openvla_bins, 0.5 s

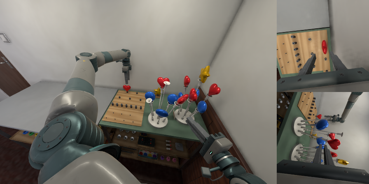R 264 149 476, -21 -51 84, -2 -85 -52, 9. L -107 -112 920, 0 79 62, 13 -61 78, 62. Base. Head 46 38. Camera 651, 0 -79 -62

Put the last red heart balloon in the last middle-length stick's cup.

128 128 128 128 128 128 19 122 141 147 127 131 129 124 128 128 128 128 128
